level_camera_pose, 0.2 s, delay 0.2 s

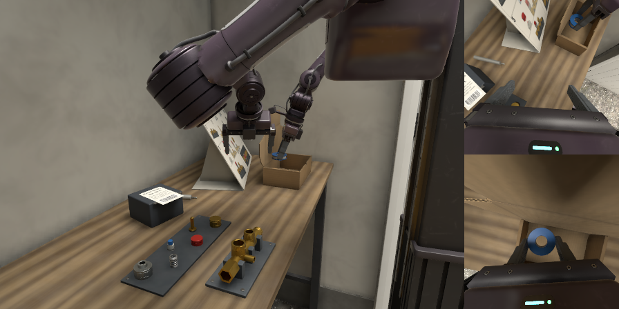R 176 325 1119, -33 94 5, 15 0 99, 55. L 42 228 847, 1 86 51, 100 0 -3, 110. Base. Camera 1276, -1 28 96, 100 2 0
R544581530467594505515500599055 L511557462501586551600500497110 B500500500

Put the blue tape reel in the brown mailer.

R544584530467594505515500599045 L510557462
